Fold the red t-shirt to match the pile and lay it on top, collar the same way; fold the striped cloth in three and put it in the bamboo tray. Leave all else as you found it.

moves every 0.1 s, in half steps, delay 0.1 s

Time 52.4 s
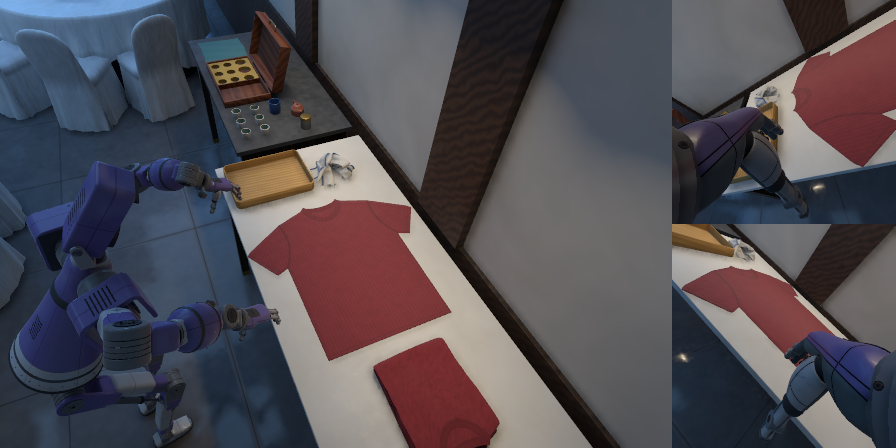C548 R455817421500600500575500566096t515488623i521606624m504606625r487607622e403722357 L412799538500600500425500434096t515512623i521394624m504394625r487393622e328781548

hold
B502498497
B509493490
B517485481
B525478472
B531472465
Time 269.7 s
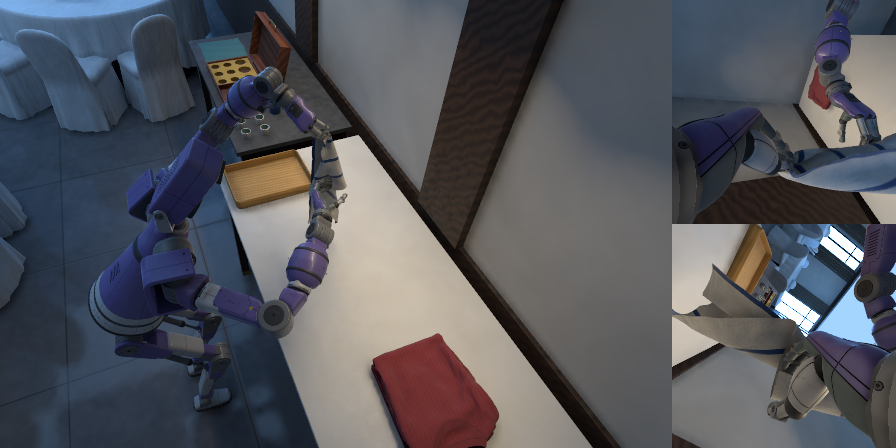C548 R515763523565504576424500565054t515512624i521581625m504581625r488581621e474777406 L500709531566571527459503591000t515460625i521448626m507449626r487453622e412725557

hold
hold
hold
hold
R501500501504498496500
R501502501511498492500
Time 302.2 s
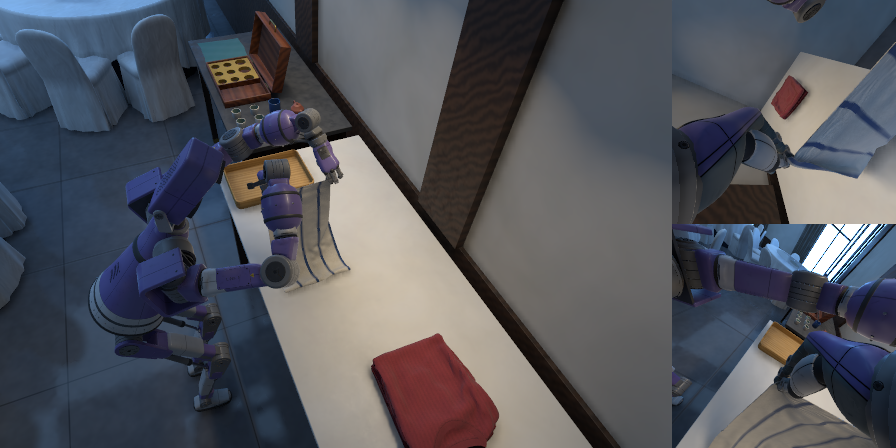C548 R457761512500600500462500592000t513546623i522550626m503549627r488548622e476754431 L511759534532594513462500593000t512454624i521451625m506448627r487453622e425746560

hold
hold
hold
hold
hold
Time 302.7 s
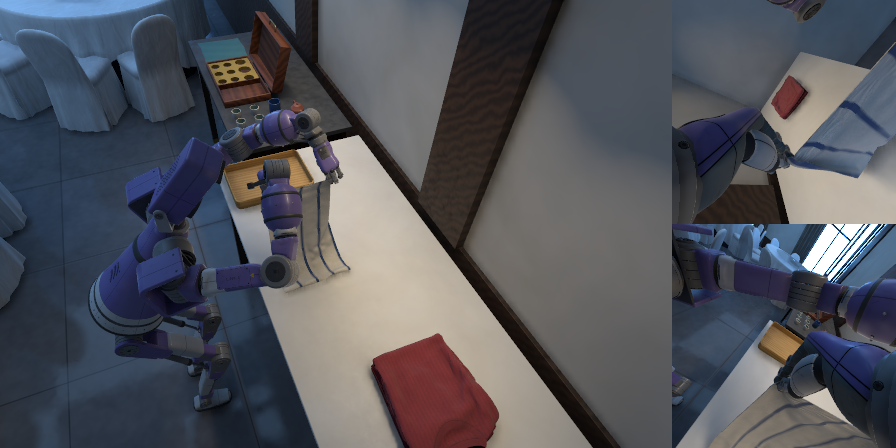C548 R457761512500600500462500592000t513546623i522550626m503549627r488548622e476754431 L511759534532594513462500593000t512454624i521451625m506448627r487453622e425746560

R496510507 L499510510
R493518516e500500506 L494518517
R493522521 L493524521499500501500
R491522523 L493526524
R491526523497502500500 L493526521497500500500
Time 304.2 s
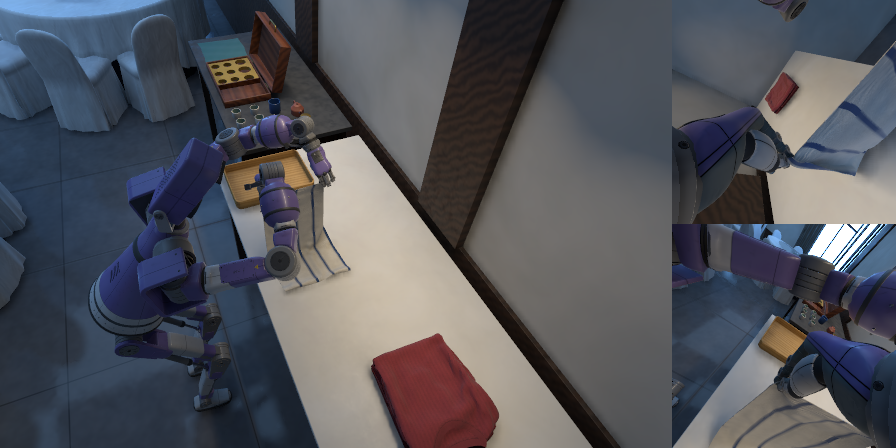C548 R450780528501600496462504592000t513546623i522550626m503549627r488547622e477760443 L504779550531595509463504593000t512454624i521451625m506448627r487453622e415759577

R490534527499502499500 L489534528497500503500
R489534528e497508520 L489536528
R489534528500500500500e497510520 L487536532
R486534531501500501500e497516523 L486534534501500501500
R484536535504500501500e496516527 L486536537
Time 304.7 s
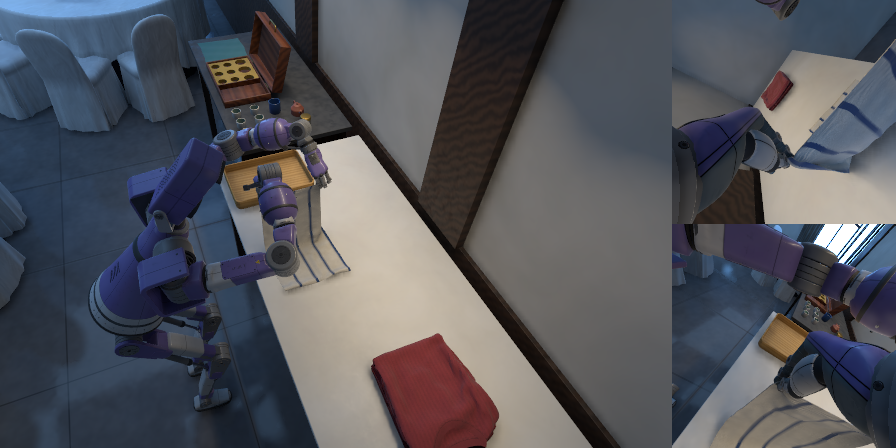C548 R447790536502600496463505593000t513546623i522550626m503549627r488547622e476763449 L500789559530595508463504593000t512454624i521451625m506448627r487453622e411765582

R484536538 L484536538501500501500
R486536537 L484536538503500503500
R484536535501500501500 L486538537e479510513
R484536535504500501500 L486538534501498501500
R487538532 L487540530501498501500
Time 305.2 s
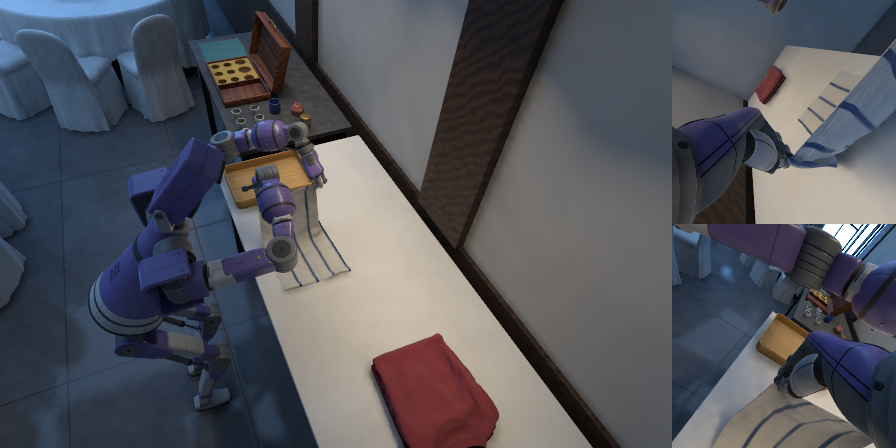C548 R443800547501600498463502593000t513546623i522550626m503549627r488547622e474768457 L496799569528595509463502593000t512454624i521451625m506448627r487453622e406769586

R487540527 L490542524503500503500
R491540520503500503500 L494540517503500503500
R497542511504500501500 L497542508506498503500
R500546503508500503500 L501548499510496504500
R503548494514500506500 L503552492514496506500
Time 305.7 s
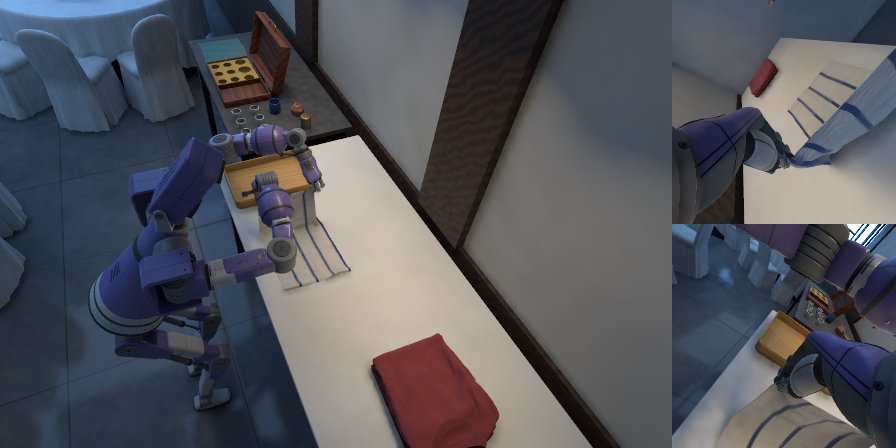C548 R441811552499600502462498593000t513546623i522550626m503549627r488547622e474776459 L494811573525596514461496592000t512454624i521451625m506448627r487453622e404774587

R504550487516500507500e511544460 L506550486514496506500
R506548483516500507500 L507546482516494507500
R509538480516500507500 L510536476517494506500e516496490
R511532475516500507500 L514528469516496504500e523492486
R514526466516500507500 L517524460514496506500e528494480
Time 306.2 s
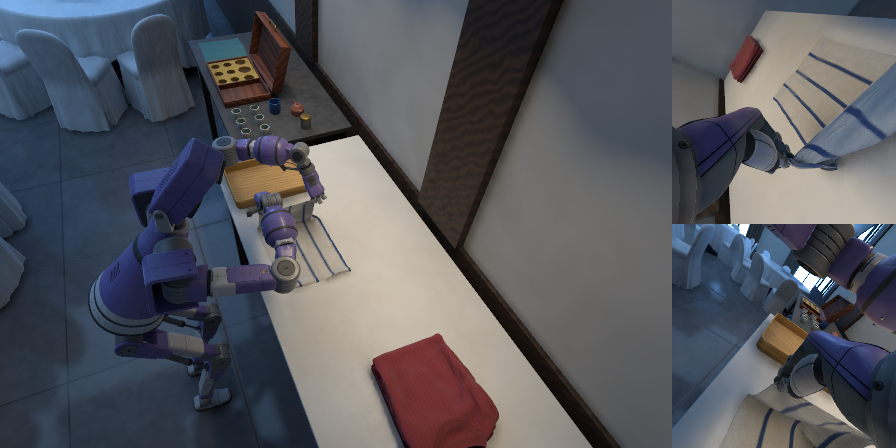C548 R443823547493598517463482591000t513546623i522550626m503549627r488547622e476788447 L497822568519594529458481588000t512454624i521451625m506448627r487453622e408775585

R517522460516500507500 L519522456514496506500m499516491e528496477
R519520456516500507500 L519518453513496504500e530494476
R517520455514500506500 L517520455513496504500
R517520458513500504500 L517522458511496506500
R516522462511500506500 L517522460510496504500
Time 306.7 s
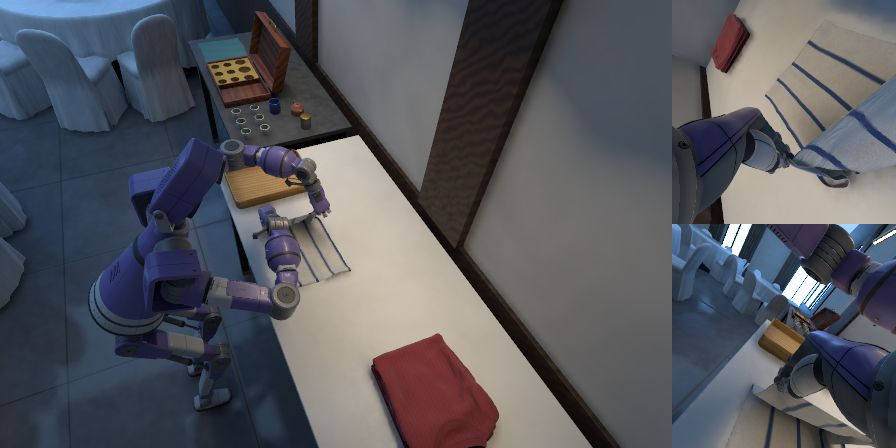C548 R447829536488595530464467588000t513546623i522550625m503549627r488547622e475798429 L501828556513590541456468584000t511454624i521451625m505449627r487453622e417774577

R514522466510500504500 L514522466508496503500
R514522466510500504500 L514522466508498503500
R514522469507500504500 L513522468507498501500
R513522470507500504500 L513524468506498503500
R511522472506500503500 L513522470506498503500t509462477
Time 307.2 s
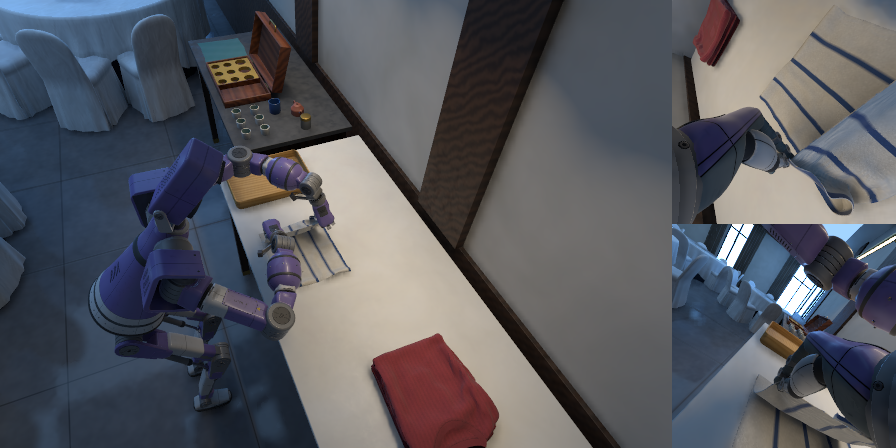C548 R451835527484591538466459584000t513546623i522550625m503549627r488547622e471804416 L505834547509587548454461580000t511453624i521451625m505448627r487453622e424776570

R511522472506500503500 L511520472507498501500
R511520475508500503500 L510520473507498501500
R511520475 L511520475506498503500
R510518476506500503500 L510520476506498503500
R509518477506500503500 L509518477504498501500
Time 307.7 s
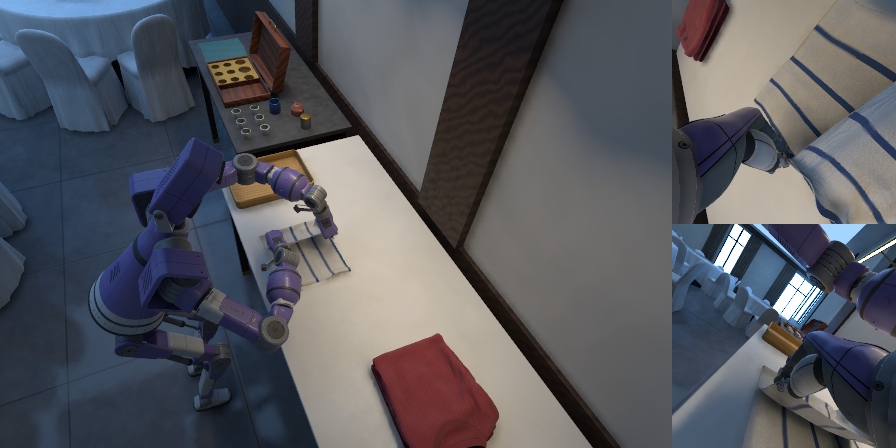C548 R454840520482588543467453582000t513546623i522550625m503549627r488547622e467808407 L508840540506584553454455576000t511453624i521451625m505448627r487453622e430778562

R510518479506500503500 L509518477504498501500e516500473
R509516480 L509516480506498500500
R504510487503500500500 L507508487
L501504496
hold
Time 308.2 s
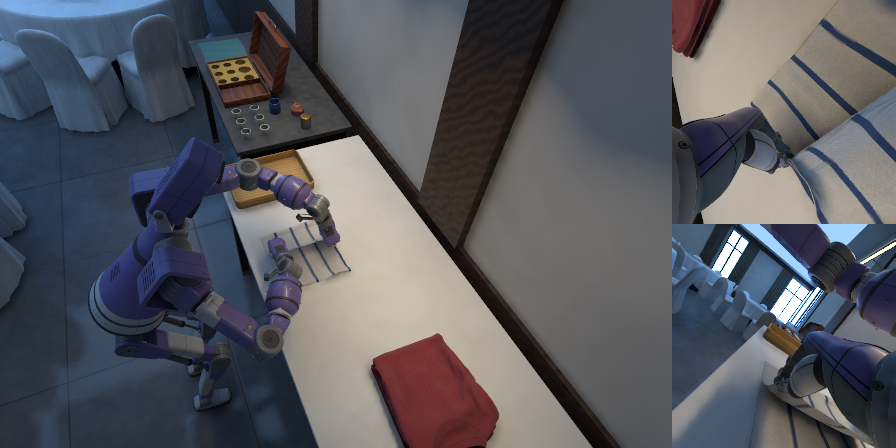C548 R455843516481587546467450580000t513545623i522550625m503549627r488547622e463811403 L510843536504583556453452574000t511453624i521450625m505448627r487453622e433778557

hold
hold
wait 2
R503504497501500501500 L501504499501500501500
R504508493503500503500 L503508494503500503500
R506510492506500503500 L504512493506500503500
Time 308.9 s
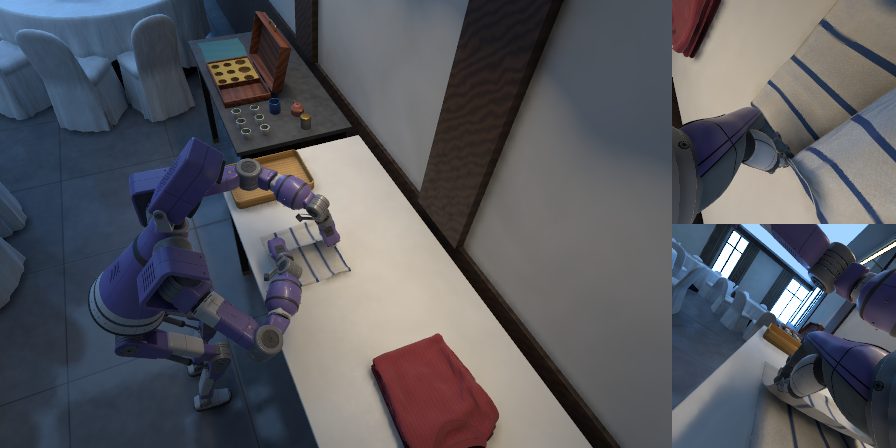C548 R455844516481586547468449580000t513545623i522550625m503549627r488547622e463812403 L510843536504582556454452574000t511453624i521450625m505448627r487453622e433779556

R506510492506500503500e492506491 L504512493
R506512492504500501500 L504510490504498501500
R504510493504500501500 L504508493504498501500
L501506496
R501502499
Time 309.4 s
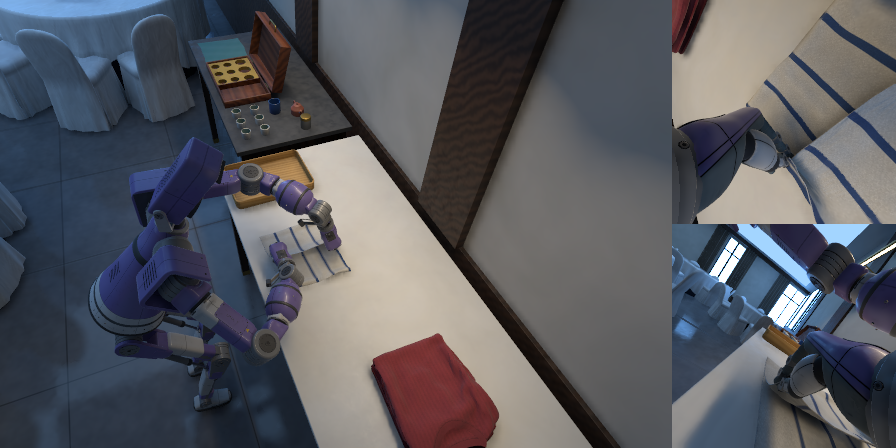C548 R457846514479584550468445578000t513545623i522550625m503549627r488547622e460814401 L511846534502580560454448572000t511453624i522450625m505448627r487453622e435780551

hold
hold
hold
Rt508536478i497476487 L501500499t509463478m500515491
R501498499t506524487i498487493m502494494r499506501 Lt507475487i498515493m500508494r500494501
R500498497t503498498i500506500m501509498r500511500 L501500499t504502498i499496499m499492499r499486501
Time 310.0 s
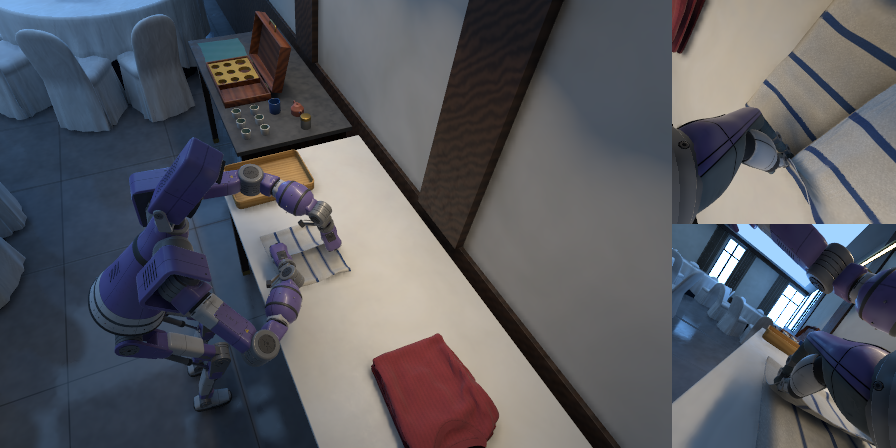C548 R457846514479584550469445578000t513546623i522550625m503549627r488548622e460814401 L511846534502580560454448572000t511453623i521450625m505447627r487452622e435780551

R500498497t502480501i500517500m501516499r499523502 L503500497t504520501i500482500m499487499r499478500
R501500496t502476502i499518500m500518499r500518500 L503498497t506525501i500480500m500485499r500483499
Rt502476502i498517499m500515500 L503498497t507526501i500479499r501489499
R500498497t500491501i499508500m500507500 L503498497t501511501i500492500m500494500
R500498497499500499500i500502500 L501500496t499502500i500499500
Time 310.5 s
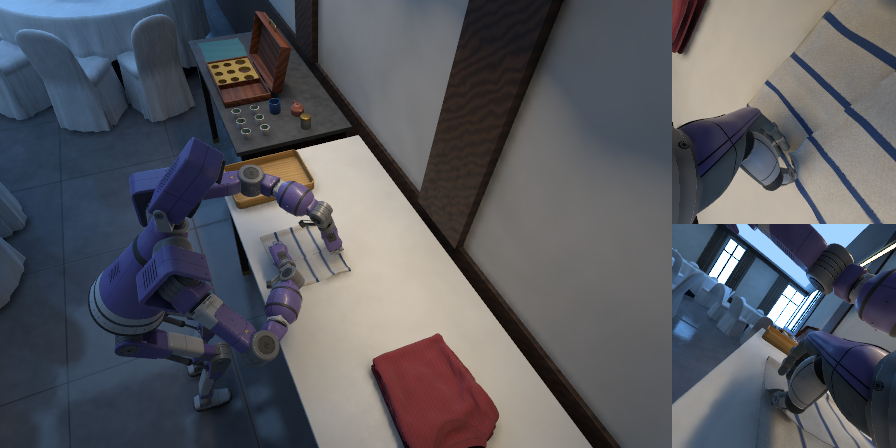C548 R457846513479584550469445578035t515521625i520571625m504571625r487570622e460813400 L512846533502580560454448572035t516479624i521428625m504431625r487430622e436780550

R503498497t500502500m500499500 Lm500499500
L501500499
Lt500499500
hold
hold
R504498487499500499500t500497500i500503500m500503500r500504500 L506496489499500499500t500503500i500497500m500497500r500497500
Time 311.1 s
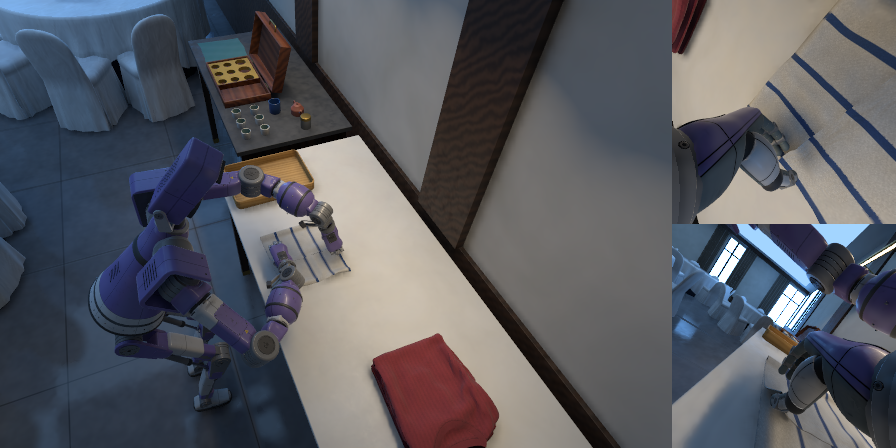C548 R457846513479584550468446578032t515523624i521570625m504570625r487570622e460813400 L512846533502580560454448572032t515477624i521430625m504430625r487430622e436780550

R509494475 L513492479496500499500
R511490469496500499500 L514490472494502497500r500497500
R513490470494500497500 L514488472494502497500
R513488473492500497500 L511486477492502497500
R509486475489500497500 L509484480489502497500
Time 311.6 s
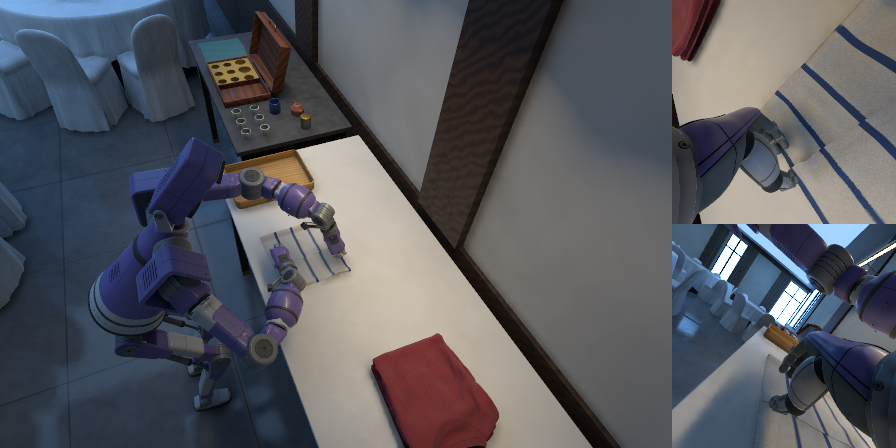C548 R460843505481587546467450580038t515520624i521573625m504573625r487574622e460809394 L515843526505583555454453575038t515480624i521427625m504427625r487426622e437780546

R509484477486500494500 L506482480487504496500
R510482479484500493500 L506482480484504496500
R509480480484500493500 L504480482484504496500
R507480482486500494500 L503482486484504496500
R506480483486500494500 L501480487484506496500
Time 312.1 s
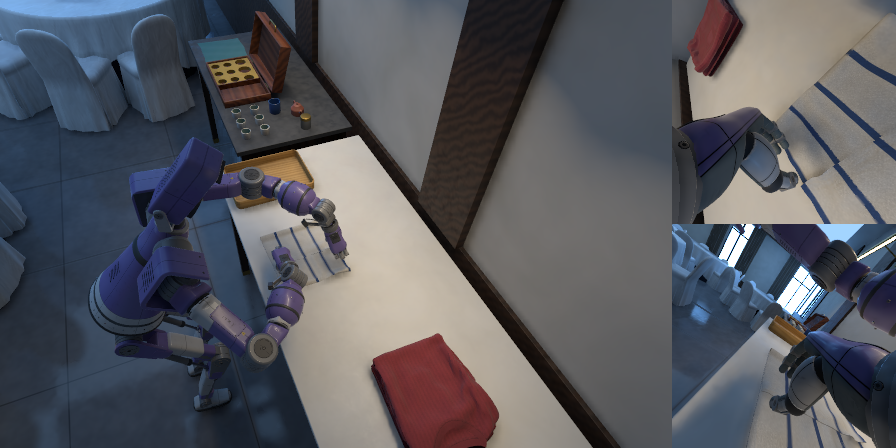C548 R463839499486593535465462586038t515520624i521573625m504573625r487574622e462801392 L517839521509589544455464582038t515480624i521427625m504427625r487426622e436780548

R504480487484498496500 L500480489484506496500
R503482492486498494500e514474506 L500482492487504496500
R503482494489500494500e513474504 L500484494487502496500
R503482497490500496500 L499484496489502497500
R500486500490500496500 L497486497492502497500e494492514
